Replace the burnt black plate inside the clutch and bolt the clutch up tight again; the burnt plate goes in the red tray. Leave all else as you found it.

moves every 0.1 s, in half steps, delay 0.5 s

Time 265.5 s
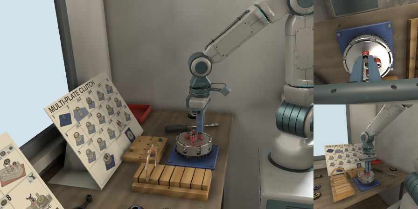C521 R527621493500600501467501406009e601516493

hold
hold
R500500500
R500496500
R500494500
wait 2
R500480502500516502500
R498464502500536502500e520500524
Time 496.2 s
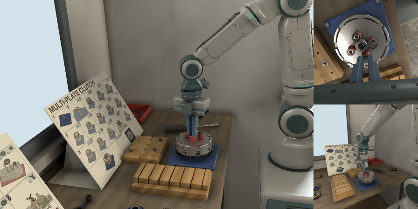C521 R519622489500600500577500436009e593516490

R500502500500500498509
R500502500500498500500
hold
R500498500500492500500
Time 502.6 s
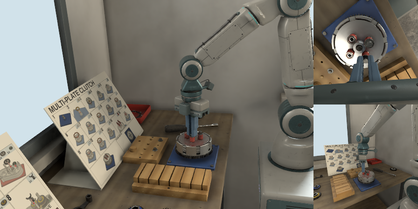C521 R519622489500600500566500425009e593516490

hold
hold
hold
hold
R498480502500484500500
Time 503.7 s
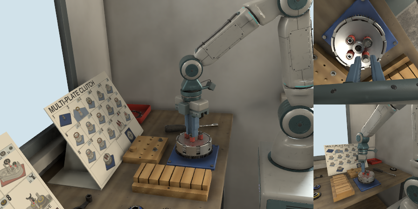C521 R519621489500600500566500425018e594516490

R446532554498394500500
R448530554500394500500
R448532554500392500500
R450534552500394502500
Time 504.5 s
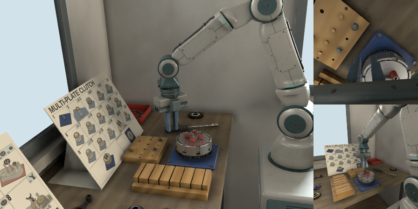C521 R501625507501600500585499553018e576522502

hold
hold
R500500500500500500500
R500500500
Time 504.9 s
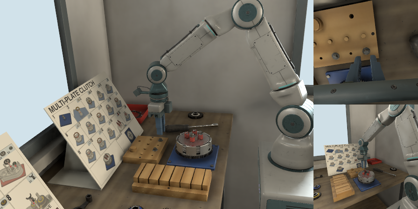C521 R492632516501600500529500596018e566528512

hold
R502510500
R502520500
R500522500e490508512
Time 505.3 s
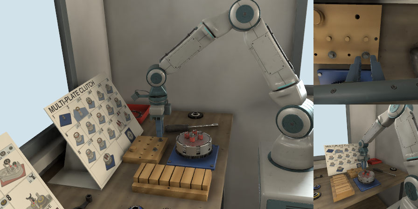C521 R491634516500600500517500599018e565529514

R498518500
R500510500
hold
hold
R500500500500500500482
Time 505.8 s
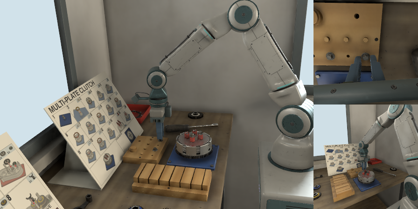C521 R491637516500600500517500599018e564529514

hold
hold
hold
hold
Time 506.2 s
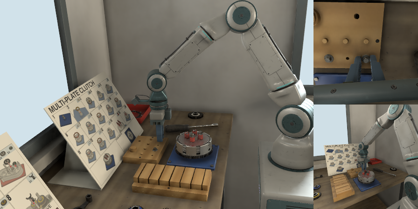C521 R491639516500600500517500599018e563530516

hold
R500490502
R500482502
R500478500
R500478498
R500476500
R500476500500496500500
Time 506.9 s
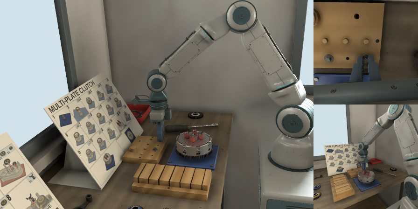C521 R491639516500600500517500599009e563530515

R502472500500474500500
R506466498500448500500
R516464492500420500500
R526464484500400500500
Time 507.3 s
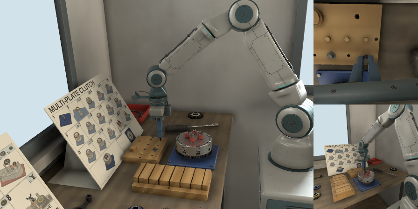C521 R491634516500600500517500599009e565529514

R540470478500390500500
R548474476500388500500
R550478474500388500500e550482488
R550478474500388498500
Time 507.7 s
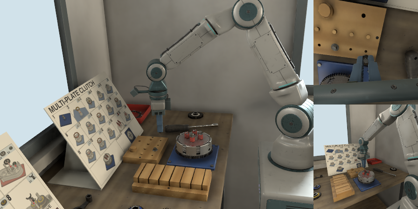C521 R492628516500600500497500600009e568527514

R550478474498388498500
R550478472498388500500
R550478474500392500500
R548480476500396500500
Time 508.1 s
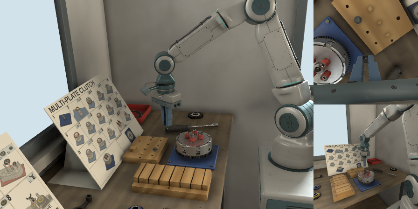C521 R500622512499600501427499569009e578523512

R542486476498396500500
R538492478498394500500
R528504486500406500500
R516516492500422500500
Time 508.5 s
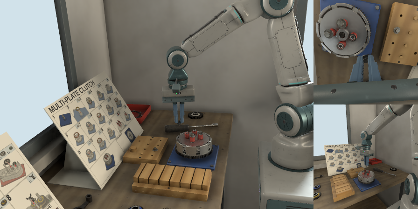C521 R510617506500600500400500492009e589519506

R506516498500450500500
R502508500500480500500
hold
hold
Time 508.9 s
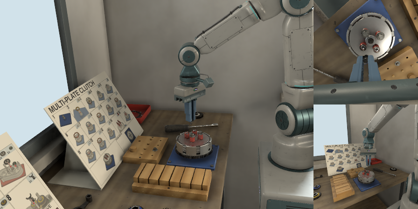C521 R520614501500600500435500424009e598516489

R500498502500500500500
R500500500
hold
R500504500
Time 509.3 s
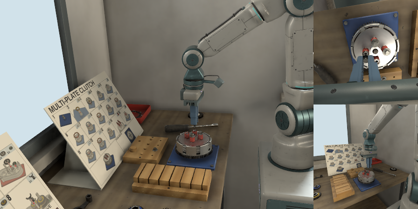C521 R522617500500600500468500405009e598516487

R500508500
R500510500
R500510500
R500510500
R500510500
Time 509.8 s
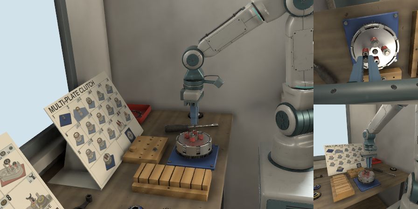C521 R522617500500600500468500405009e598516487

R500510500
R500510500
R500508500
hold
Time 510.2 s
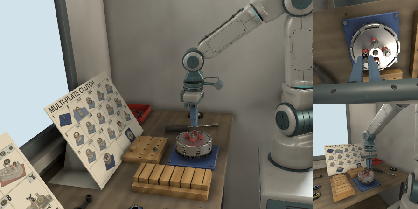C521 R522619500500600500468500405009e597516490

hold
R500500498500500500510
R500500498500500500509
hold
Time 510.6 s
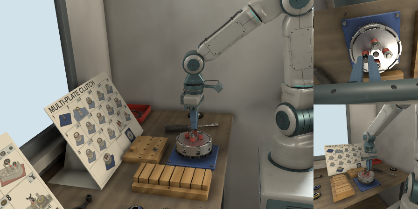C521 R522621500500600500468500405009e597516492

hold
R500500502500510500500
R500500502500546500500
R500500500500578500500
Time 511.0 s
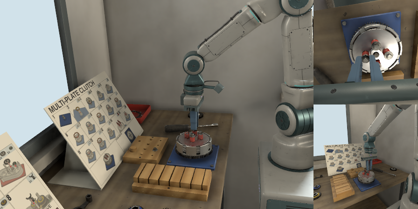C521 R522621500500600500468500405019e597516492

R500500500500592500500
R500498500500594500500
R500498500500592500500
R500500500500582500500
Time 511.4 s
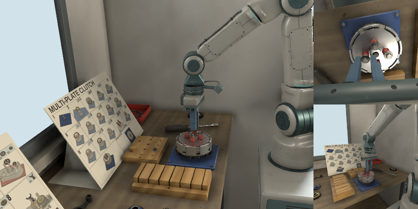C521 R522621500500600500461500408018e597516492

R500500500500548500500
R500500500500514500482
hold
hold
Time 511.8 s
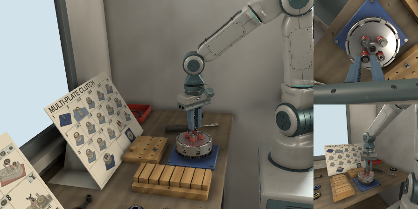C521 R522621500500600500412500452018e597516492

hold
R500500500500514500500
R500500500500556498500
R500500500500594498500
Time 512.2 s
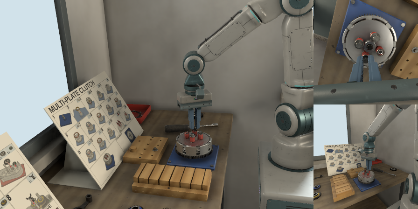C521 R522621500499600500402499480009e597516492

R500500502500610500500
R500500500500614500500
R500500500500614498500
R500500500500614498500
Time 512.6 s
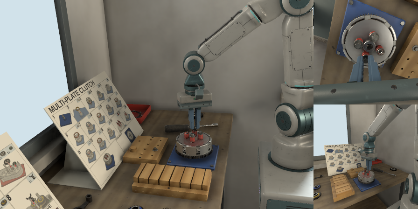C521 R522621500499600500401499489009e597516491

R500500500500614500500
R502500500500612500500
R502500500500612500500
R500500500500614500500
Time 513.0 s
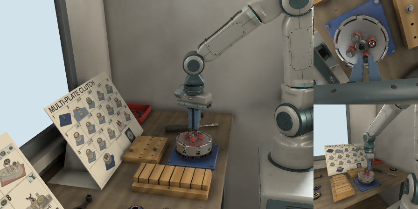C521 R522621500500600500424500565009e596516492

R500500500500614498500
R500500500500614498500
R500500498500614500500
R500500498500614500500
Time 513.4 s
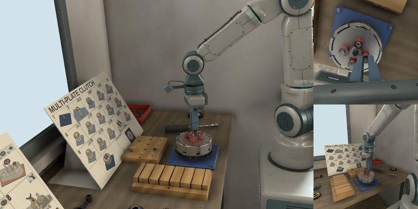C521 R522621500500600500498500600009e596516492

R500500498500612500500
R500500498500612500500
R500500498500614500500
R500500498500614500500
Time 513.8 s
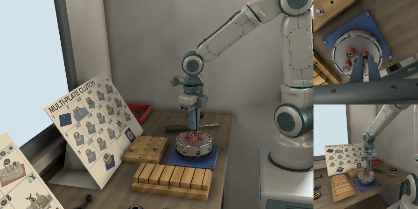C521 R522621500501600500574499568009e596516492

R500500498500614500500
R498500498500612500500
R498500498500612500500
R498500498500600500500
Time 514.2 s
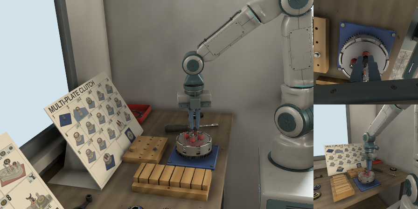C521 R522621500500600500599500490009e596516492

R498500498500558500500
hold
hold
R498500500498500500510
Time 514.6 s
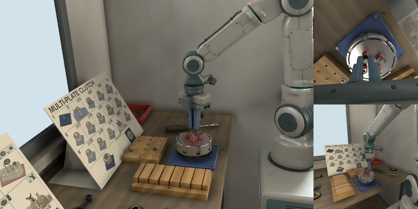C521 R522621500500600500558500419009e596516491

R498500500498500500509
hold
R500500500
R500500500500498500500
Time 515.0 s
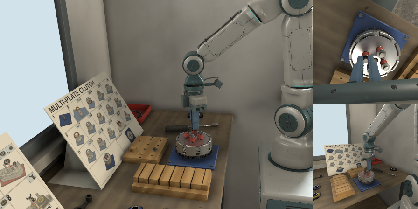C521 R522621500500600500526500403009e596516491

R500500500500464500500
R500500500500418500500
R500500500500392502500
R500500500500384502500
R502500500500382500500
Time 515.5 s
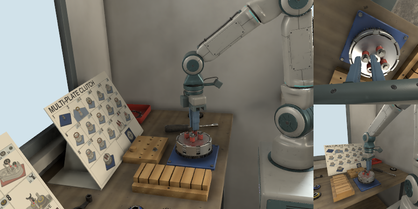C521 R522621500500600499526499403018e596516492

R502500500500382500500
R500500500500384500500
R500500500500384500500
R500500500500382500500
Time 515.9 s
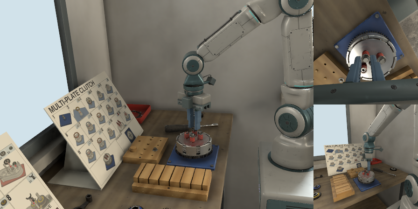C521 R522621500500600500576500435018e596516492

R500500500500382500500
R500500500500384500500
R500500502500384498500
R500500502500384500500
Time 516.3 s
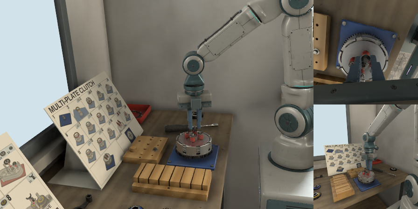C521 R522621500500600500596500528018e596516491

R500500500498382500500
R500500500500382500500
R500500500500384500500
R500500500500384500500
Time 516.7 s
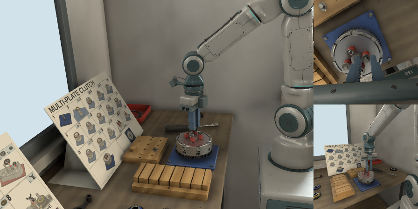C521 R522621500500600500550500586018e596516491

R500500500500382500500
R500500500500382500500
R500500500500384500500
R500498500500384500500
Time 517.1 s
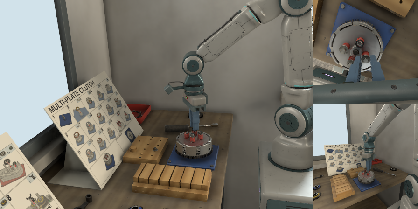C521 R522621500500600500466500594018e596516492

R500500500498382500500
R500500500498382500500
R500500500500386502500
R500500500500418502500
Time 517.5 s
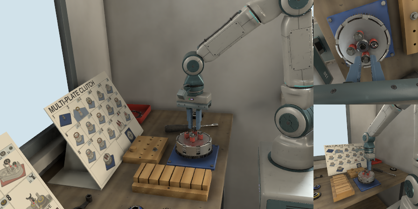C521 R522621500500600501406500534018e596516492

R500500500500464500482
R500500500
hold
hold
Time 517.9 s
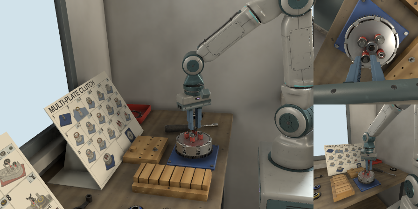C521 R522621500500600500413500450018e596516492

R500500500500502500500
R500500500500534500500
R500500500500582500500
R500500500500610500500
R500500500500616500500
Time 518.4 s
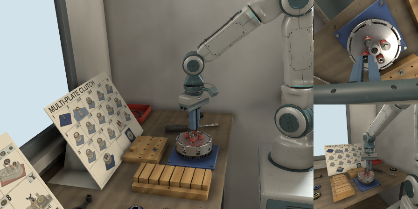C521 R522621500500600500429500429009e596516491

R500500500500616500500
R500500500500616498500
R500500500500618498500
R500500500500618500500
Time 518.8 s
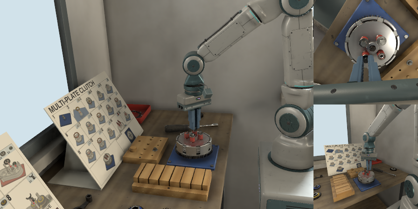C521 R522621500499600500407499462009e596516491

R500500500500616500500
R500500500500616500500
R500500500500618498500
R500500500500618500500
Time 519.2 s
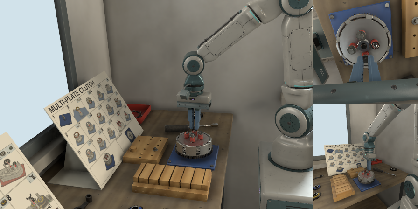C521 R522621500500600500411500546009e596516491

R500500500500616500500
R500500500500616500500
R500500500500618500500
R500500500500618500500
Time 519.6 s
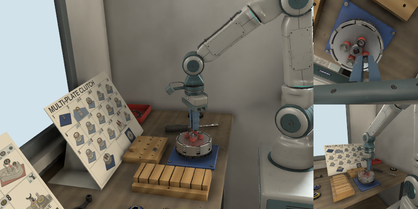C521 R522621500500600500478500598009e596516491

R500500500500616500500
R500500500500616498500
R500500500500618498500
R500500500500618500500
